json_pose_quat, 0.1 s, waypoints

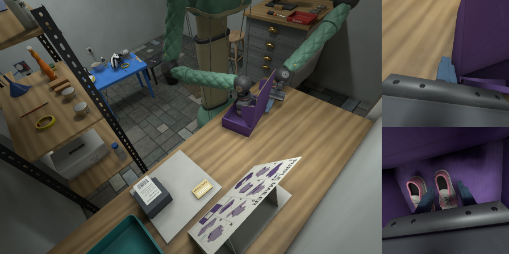R 620 -188 20, 18 11 -98, 50 -86 0, 52. L 658 -78 30, 39 -66 -64, -86 -51 0, 0. Base. Camera 1234 -705 860, -63 18 -76, 41 90 -13
{"right": {"position": [0.620, -0.188, 0.020], "rotation": [0.028, -0.960, -0.259, -0.101], "gripper": 0.052}, "left": {"position": [0.658, -0.078, 0.030], "rotation": [0.212, 0.787, -0.450, 0.366], "gripper": 0.000}, "base": [0.000, 0.000, 0.000]}

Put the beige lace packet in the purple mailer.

{"right": {"position": [0.617, -0.192, 0.069], "rotation": [0.027, -0.960, -0.259, -0.101]}, "left": {"position": [0.659, -0.079, 0.029]}}
